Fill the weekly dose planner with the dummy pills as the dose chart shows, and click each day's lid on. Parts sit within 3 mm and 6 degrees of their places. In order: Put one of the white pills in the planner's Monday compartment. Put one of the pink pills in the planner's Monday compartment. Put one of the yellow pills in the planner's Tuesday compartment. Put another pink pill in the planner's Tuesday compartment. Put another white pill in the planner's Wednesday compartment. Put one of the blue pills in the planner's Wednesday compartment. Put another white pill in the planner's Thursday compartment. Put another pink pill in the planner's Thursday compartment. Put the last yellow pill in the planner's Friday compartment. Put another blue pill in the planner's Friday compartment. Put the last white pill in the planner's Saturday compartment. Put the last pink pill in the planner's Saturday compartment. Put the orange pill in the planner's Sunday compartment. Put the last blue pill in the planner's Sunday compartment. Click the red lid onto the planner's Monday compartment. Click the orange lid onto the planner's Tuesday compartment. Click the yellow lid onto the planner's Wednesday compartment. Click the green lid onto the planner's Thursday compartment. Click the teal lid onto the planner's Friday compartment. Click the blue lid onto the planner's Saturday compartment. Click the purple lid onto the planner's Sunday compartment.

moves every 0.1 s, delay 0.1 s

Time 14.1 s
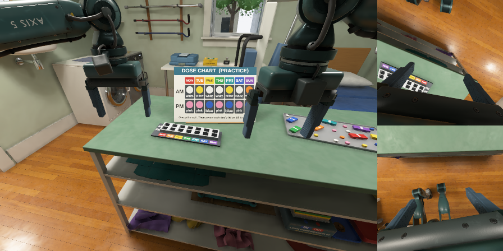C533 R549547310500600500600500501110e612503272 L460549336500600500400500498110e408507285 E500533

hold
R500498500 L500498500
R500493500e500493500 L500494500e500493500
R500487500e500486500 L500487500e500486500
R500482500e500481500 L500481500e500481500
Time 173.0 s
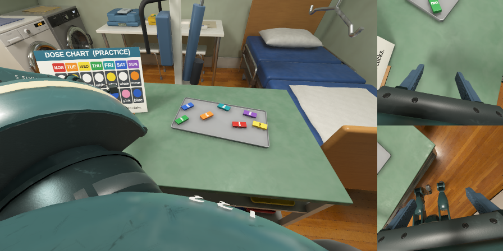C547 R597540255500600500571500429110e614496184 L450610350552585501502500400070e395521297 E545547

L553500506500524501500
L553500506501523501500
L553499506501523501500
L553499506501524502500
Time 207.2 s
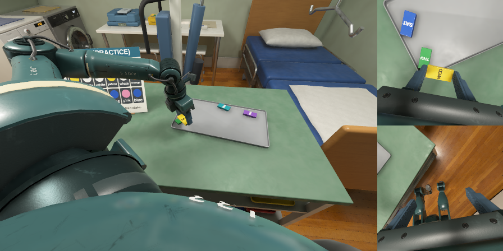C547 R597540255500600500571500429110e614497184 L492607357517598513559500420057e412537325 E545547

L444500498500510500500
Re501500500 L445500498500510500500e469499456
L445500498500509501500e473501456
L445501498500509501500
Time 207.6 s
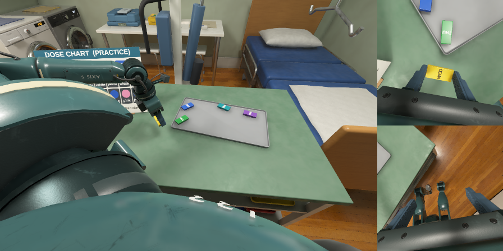C547 R597540255500600500571500429110e615497184 L468607356519598510547500412057e397537306 E545547

L444501498500510501500
L444500498500510500500
L444500498500509500500e489501466
L445500498500509501500e492502470
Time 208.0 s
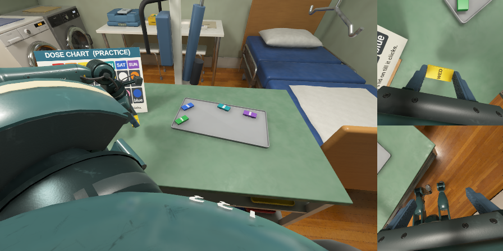C547 R597540255500600500571500429110e615497184 L444607355520598507534500406057e391536289 E545547

L445500498500510501500e494502475
L445501498500510501500
L444501498500510501500
L444500497500510501500
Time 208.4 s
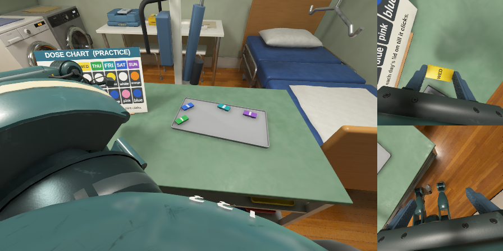C547 R597540255500600500571500429110e615497184 L420607353521598504521500402057e390536281 E545547

L444500497501509500500e500503492
L445500498501509500500e499505496
Re499499499 L445500498500510501500e500505502
L445500498500510501500e501505507
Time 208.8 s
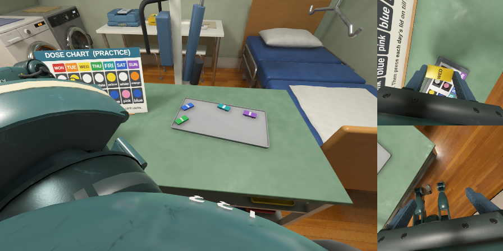C547 R597540255500600500571500429110e614496184 L395607352522598502507500400057e389537279 E545547

L445500498500509501500e502503511
L448501498500509501500e503503516
L453501498500509501500e504503519
L463503499500507501500e504504520
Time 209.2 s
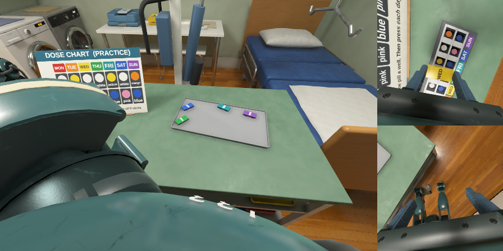C547 R597541255500600500571500430110e614497184 L372608350522598499493500400057e390540285 E545547

L474504500500504501500e504505516
L487503500e502503509
L496501500500501501500e500501504
hold
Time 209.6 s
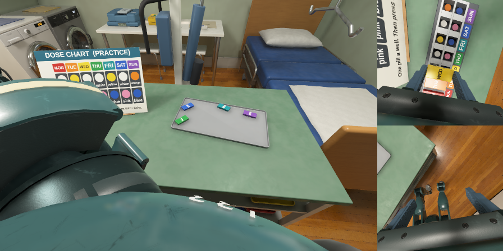C547 R597540255500600500571500429110e614497184 L363609350521598498488500401057e391541290 E545547

hold
L501508501
L502516501499501500500
L502515501
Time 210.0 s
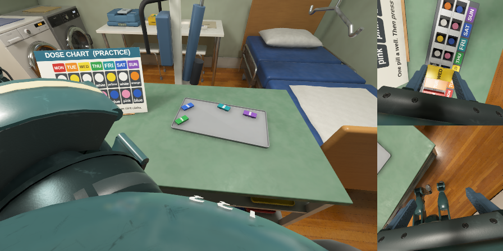C547 R597540255500600500571500429110e614496184 L363611350521598497487500401057e392542291 E545547

L500510500
L499508500
L500508501
L500508501500500501500
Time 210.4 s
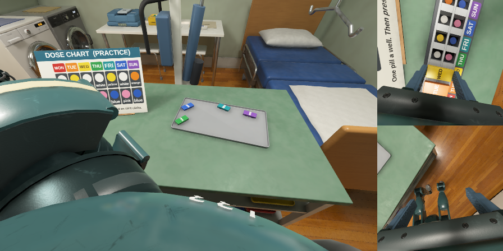C547 R597540255500600500571500429110e614497184 L363615350521598496486499401057e392544293 E545547

hold
hold
L500503501
L500499501
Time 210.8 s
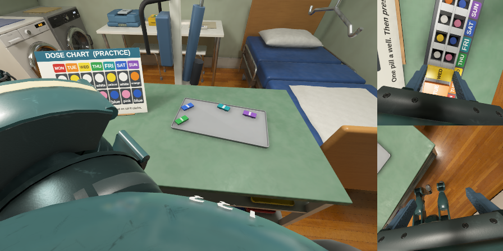C547 R597540255500600500571500429110e614497184 L363615350521598496486499401057e392543292 E545547

hold
hold
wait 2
L500499501501500500511
hold
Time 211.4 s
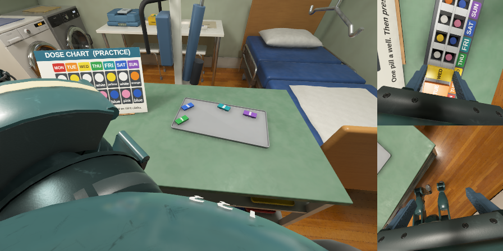C547 R597540255500600500571500429110e614496184 L363615350521598496486499401057e392543292 E545547

hold
hold
hold
hold
L499495499
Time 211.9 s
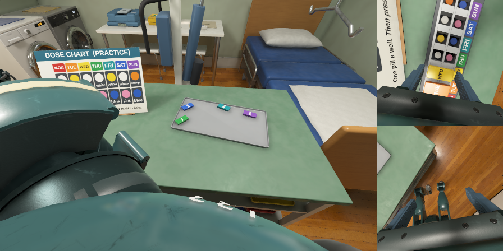C547 R597540255500600500571500429110e614496184 L364614350521598496486499401068e392543292 E545547

L500487499
L507486500500497501500
L518493502500491502500
L531499504500484503503e495496479
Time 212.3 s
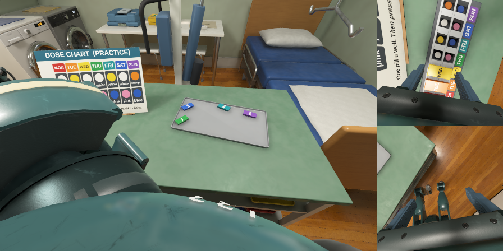C547 R597540255500600500571500429110e614496184 L366610350520598497490499401068e391540288 E545547

L542500505500478503500
L548499505500475503500
L551500505499474504500
L552501506499473504500e499491498
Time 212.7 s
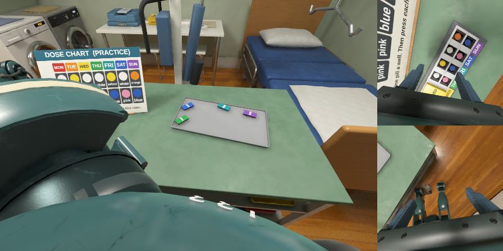C547 R597540255500600500571500429110e614496184 L384610353514599503523499403071e389535280 E545547

L553500506498473503500e501493504
L552500506498473503500e502493512
L552501506497473503500
L552500506497473503500
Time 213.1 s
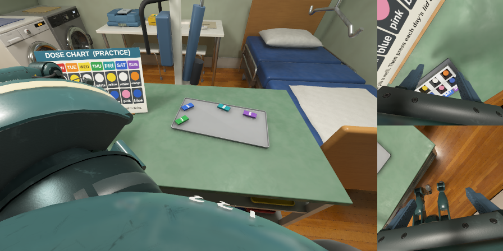C547 R597540255500600500571500429110e614496184 L406610356505600504559500419071e390533285 E545547

L552500506497473503500
L552500506496472502500e510501533
L552500506496472502500e512506535
L551500506496473502500e515508537
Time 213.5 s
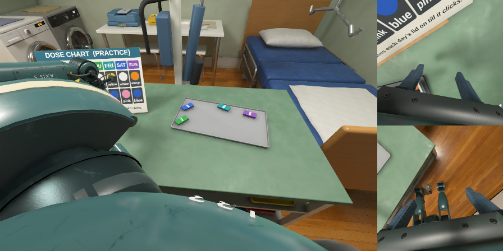C547 R597540255500600500571500429110e614496184 L429610359500600500586500450071e395532299 E545547

L551500506495473501500
L551501506495473501500
L552500506495473500500
L552500506495473500500
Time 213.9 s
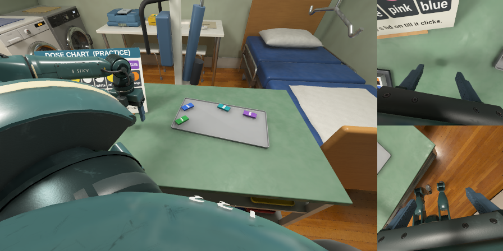C547 R597540255500600500571500430110e614497184 L452610362499600493599500487071e404535316 E545547

L551500506495473500500
L551500506496473499500
L551500506496473498500
L550500505496474498500
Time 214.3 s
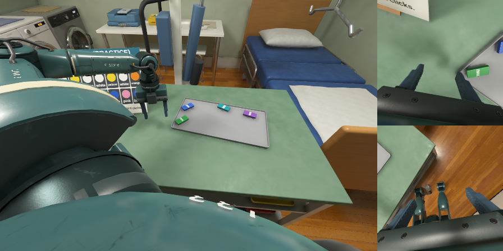C547 R597540255500600500571500429110e614497184 L474610365504599487596500528071e416538329 E545547

L547500505496476498500
L539501505497480498500
L529505504498484498500
L517506502499490499500
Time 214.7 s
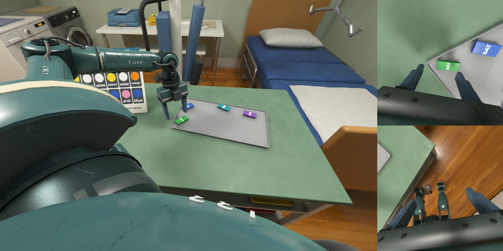C547 R597540255500600500571500429110e614497184 L493611367511598484582500558071e426540337 E545547

L507504501
hold
hold
hold
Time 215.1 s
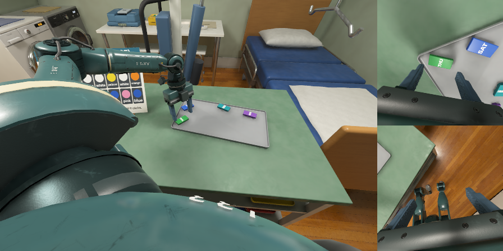C547 R597540255500600500571500429110e614497184 L496612368513598484578500563071e428540338 E545547

L498507500
L497514500
L497516501
L499513501500500500490
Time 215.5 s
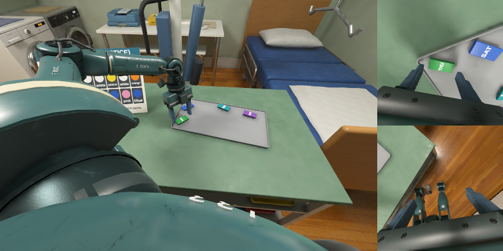C547 R597540255500600500571500429110e614497184 L495617368513598484578500563071e428541338 E545547

L500509500
L500504500500500500460
L500501501500500500460
L500501500500500500490
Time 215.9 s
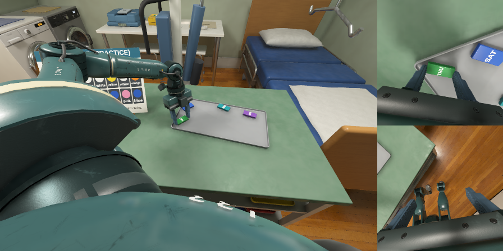C547 R597540255500600500571500429110e614497184 L495619368513598484578500562057e429542338 E545547

L500501500500500500490
L500499500500500500490
L500490500
L498479500500501500500
L487473498500506500500
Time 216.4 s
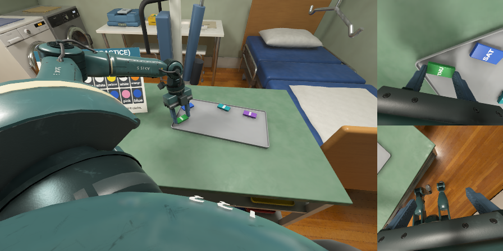C547 R597540255500600500571500429110e614497184 L494615368513598484578500562057e428541337 E545547

L475475496500513500500
L463485495500521500500
L454495494500526500500
L449500493500528500500
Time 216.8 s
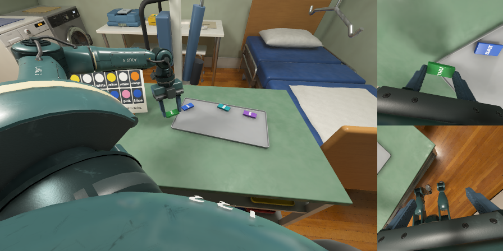C547 R597540255500600500571500429110e614497184 L479608366508598481593500537057e418538331 E545547

L448501492500529500500
L448500493500529501500e477497478
L448500493500529501500e477498477
L447500493500530501500e478498476
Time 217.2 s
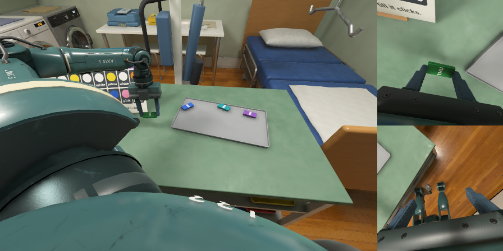C547 R597540255500600500571500429110e614496184 L457607362499598480600500495057e407535321 E545547

L447500493500530500500e479497474
L448500493500529500500
L448500493500529501500
L447500492500530501500
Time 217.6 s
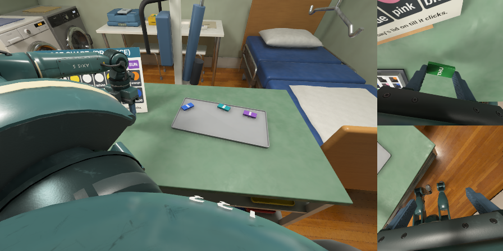C547 R597540255500600500571500429110e614496184 L434608359490598482588500452057e399534309 E545547

L447500493500530500500
L448500493500529500500
L448500493500529501500e488494469
L447500493501530501500e490495470
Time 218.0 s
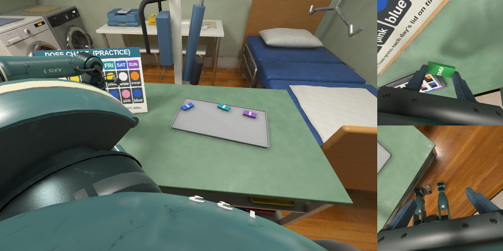C547 R597540255500600500571500429110e614496184 L411608355483598488559500419057e393531296 E545547

L447500493500530500500e492495472
L448500492500530500500e493497472
L448500493500529500500e495497475
L451500494500527501500e496499477
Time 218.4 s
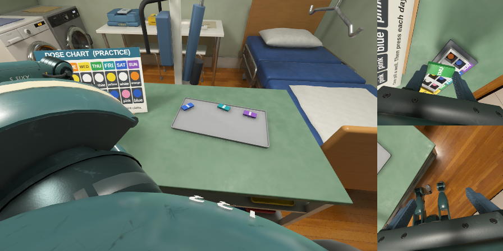C547 R597540255500600500571500429110e614496184 L388608352480598496518500402057e390529284 E545547

L456500494500525501500
L465501495500520501500
L476502496500514500500
L488501499500507500500
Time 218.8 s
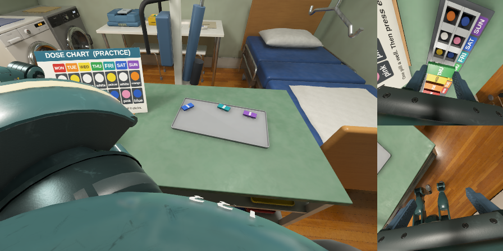C547 R597540255500600500571500429110e614497184 L372608349480598502489500401057e390530278 E545547

L496500500
hold
hold
hold
L499509500
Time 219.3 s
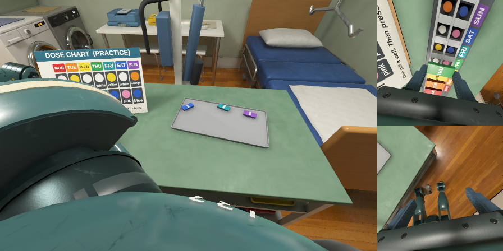C547 R597540255500600500571500429110e614497184 L371609349480598502487500401057e389530278 E545547

L498517500
L498515501
L499510500
L500508500
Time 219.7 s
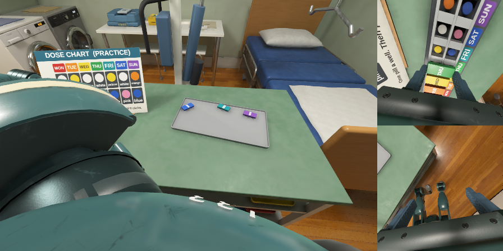C547 R597540255500600500571500429110e614497184 L371614349480598502487500401057e390531280 E545547

L500508500e500505501
L500508500e500505501
Le500503500
hold
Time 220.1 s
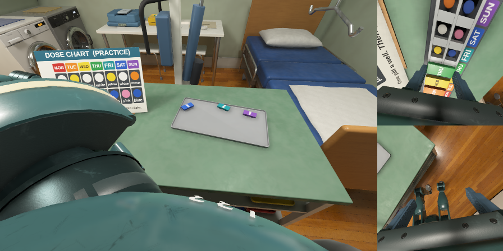C547 R597540255500600500571500429110e614496184 L370614349479598502487500401057e389532280 E545547

hold
L501503500
L501500500
L501499500
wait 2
L501499500500501500511
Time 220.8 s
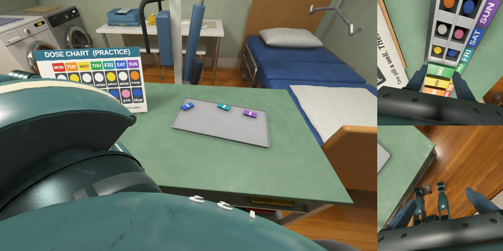C547 R597540255500600500571500429110e614496184 L370614349479598502487499401057e390531280 E545547

hold
hold
hold
L499496500
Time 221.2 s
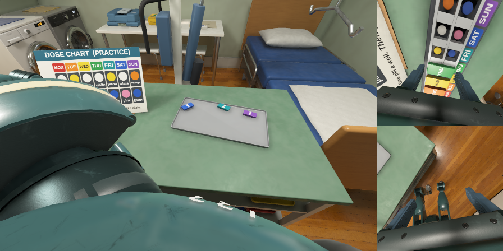C547 R597540255500600500571500429110e614496184 L371614349479598502486499401068e390531280 E545547

L500488500
L507487501500498499500
L519493501500496499503
L532498503500494498500e500502502
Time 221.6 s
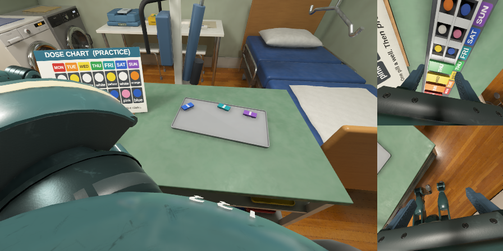C547 R597540255500600500571500429110e614496184 L373610349480598502488500401068e390529279 E545547

L543500504500492497500
L551501505500491496500
L554501506499490496500
L554500506500490496500e503505518
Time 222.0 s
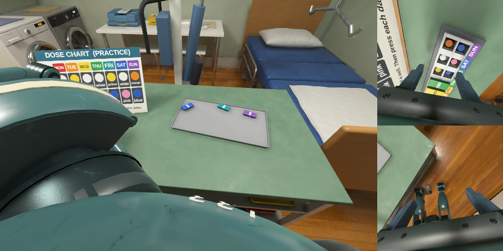C547 R597540255500600500571500429110e614496184 L392610351484599500500500400071e390530284 E545547

L554500506500490496500e503505517
L554500507500490495500e505506522
L554500508500490496500e506506524
L554500509501490496500e508506526
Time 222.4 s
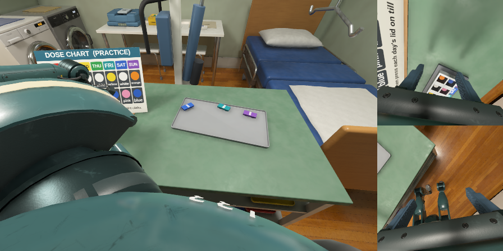C547 R597540255500600500571500429110e614496184 L416610355490599498516500401071e392532293 E545547

L553500508501490496500e510507528
L553500508501490496500
L554500509501490496500
L554500510501490496500
